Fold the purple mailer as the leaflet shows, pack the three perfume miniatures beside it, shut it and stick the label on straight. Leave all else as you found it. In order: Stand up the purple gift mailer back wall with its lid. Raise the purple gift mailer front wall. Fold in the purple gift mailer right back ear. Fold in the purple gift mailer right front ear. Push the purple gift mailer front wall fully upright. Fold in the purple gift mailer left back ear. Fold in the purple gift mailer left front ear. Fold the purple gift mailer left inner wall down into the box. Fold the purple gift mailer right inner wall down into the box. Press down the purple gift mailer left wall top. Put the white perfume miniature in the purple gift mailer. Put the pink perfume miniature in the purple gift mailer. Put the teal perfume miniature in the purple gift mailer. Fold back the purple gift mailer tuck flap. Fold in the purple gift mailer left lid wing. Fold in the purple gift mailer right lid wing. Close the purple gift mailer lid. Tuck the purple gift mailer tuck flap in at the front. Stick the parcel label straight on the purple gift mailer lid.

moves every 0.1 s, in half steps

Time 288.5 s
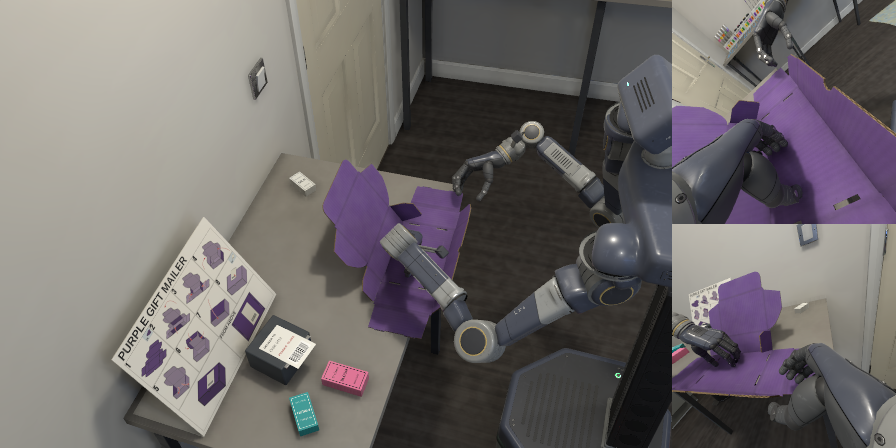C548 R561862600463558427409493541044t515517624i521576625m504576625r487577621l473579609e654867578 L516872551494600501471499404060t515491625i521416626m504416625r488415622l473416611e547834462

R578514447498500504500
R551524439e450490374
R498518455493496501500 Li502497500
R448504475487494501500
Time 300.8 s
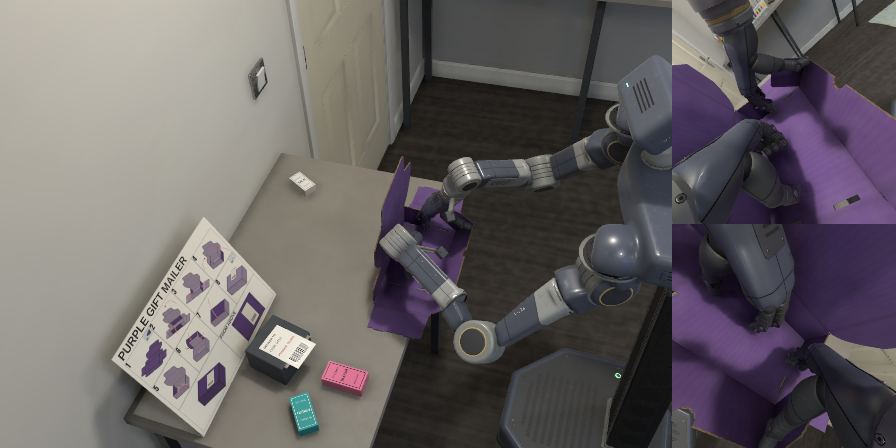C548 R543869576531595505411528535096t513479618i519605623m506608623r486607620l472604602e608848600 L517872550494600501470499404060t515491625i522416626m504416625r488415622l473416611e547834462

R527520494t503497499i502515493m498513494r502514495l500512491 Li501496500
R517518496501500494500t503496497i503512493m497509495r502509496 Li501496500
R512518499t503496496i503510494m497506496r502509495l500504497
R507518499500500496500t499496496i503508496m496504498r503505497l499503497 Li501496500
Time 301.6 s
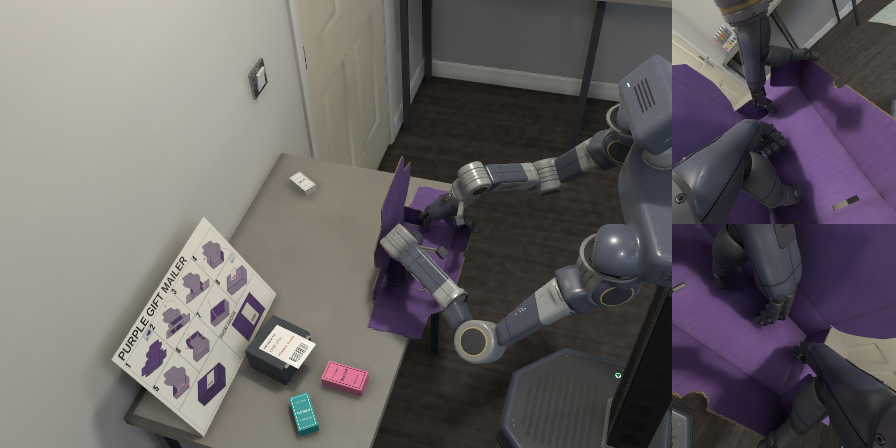C548 R545870575529596506410525536096t515476616i519615617m506618618r486619614l472612597e612851600 L517873550494600501471499404060t515491625i521415625m504416625r488415622l473416611e547834462

Rt500507503i502495503m498494503r502492505l500496503
Rt500508503i502494503 Li501496501
Rt501509503i502493503m498493503r501492505
Rt501510504i502492504m498492503l499499500
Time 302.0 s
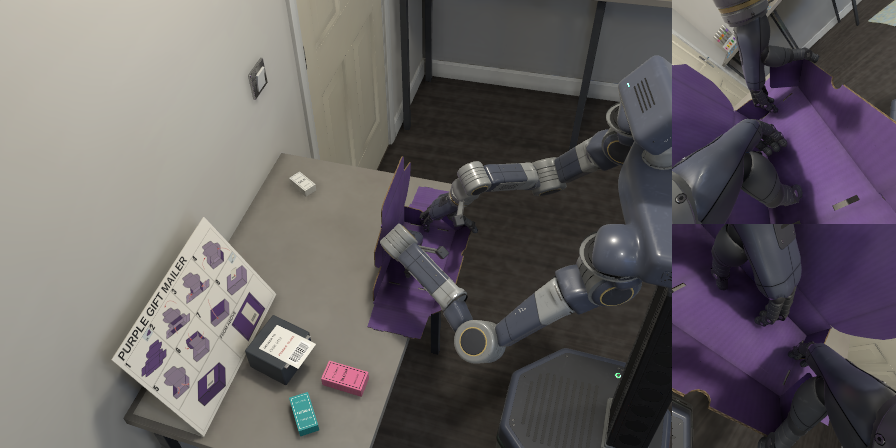C548 R545870575529595506410525536096t515480617i519614618m506618618r486612619l473606601e612851600 L517873550494600501470499404060t515491625i521415625m504416625r488415622l473416611e547834462

Rt501508503r501497502
Rt500503502i502495503m498494503r501497501l499500500
R504516500t500510504i501490504m498493503 Li502497501
R501516503498500490500t500510504
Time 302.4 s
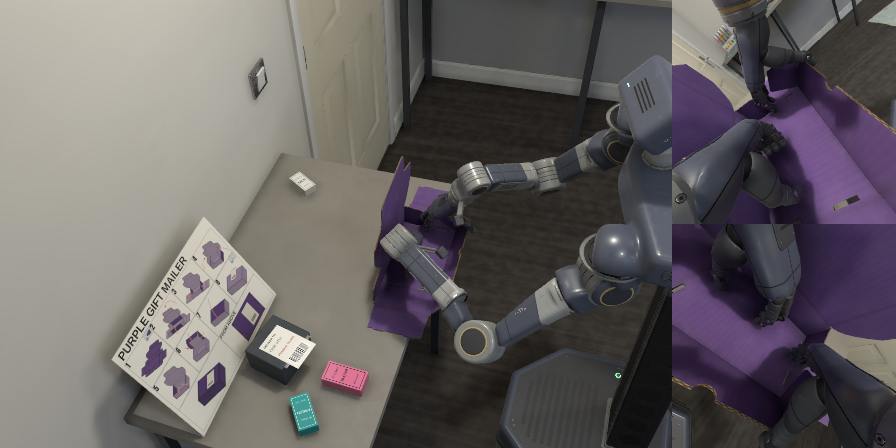C548 R545870575529596507410525536096t514484620i519612620m505614620r486609620l472604602e612851600 L517873550494600501470499404060t515491625i521416625m504416625r488415622l473416611e547834462

R498514504497500488500t501514504i501487505m499491504r502497501l499500500
R496514505497500488500t501510503i501490504r502497501
R496516505497500488500t501503501i502495503m499496502
R496518505t501497499i502499501m499499501l500501499
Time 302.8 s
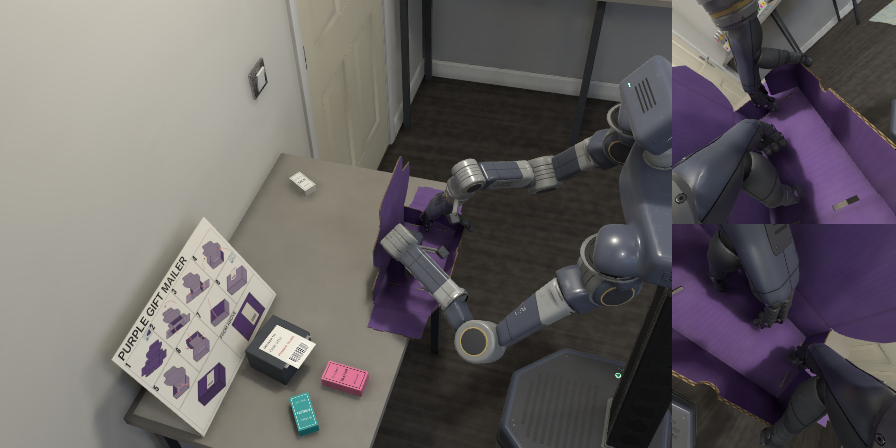C548 R544869575533594505411529535096t514487621i519607623m506608623r486605622l472602604e609849600 L517872550493600501471499404060t515491625i521416625m504416625r488415622l473416611e547834462

R496518505498500490500
R493518506496500489500
R493518506497500488500t501504501i502498501m498498501r501498500l500501500
R495518507497498488500t501506502
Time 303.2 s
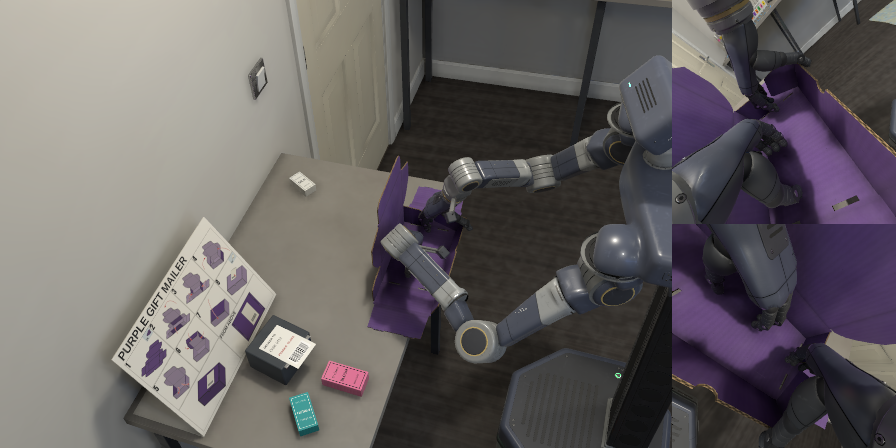C548 R543869575534594505411530535096t514485620i519603624m506605624r486603622l472601604e608848600 L517872550493600501471499404060t515491625i521416625m504416625r488415622l473416611e547834462

R495520507495498487500t501510503i502495502m498495501r501495500l500498501 Li502497501
R492520508496500485500t501509503
R493522506497500486500t500505502i502498501m498498501
R496524505497500488500
